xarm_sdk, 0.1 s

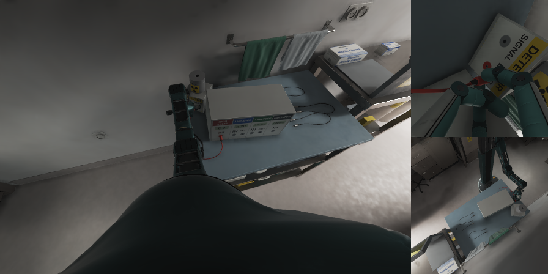R 679 -76 85, 55 -42 -72, 59 -43 69, 22, tips 0 30 106, 10 6 148, -14 8 151. Base. Camera 96 -15 750, 50 -11 -86, -22 -98 0
arm.set_servo_cartesian([679.1, -76.4, 85.3, 136.4, 0.5, 53.5])
arm.set_gripper_position(126)
arm.move_thumb(0.0, 29.9, 106.2)
arm.move_index(10.3, 5.9, 148.0)
arm.move_middle(-13.9, 8.0, 150.6)
base.move(0.0, 0.0, 0.0)

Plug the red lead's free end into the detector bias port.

arm.set_servo_cartesian([683.5, -78.6, 70.0, 137.5, 0.4, 52.0])
arm.set_gripper_position(40)
arm.move_index(-6.0, -3.7, 136.7)
arm.move_middle(3.2, -1.4, 139.2)
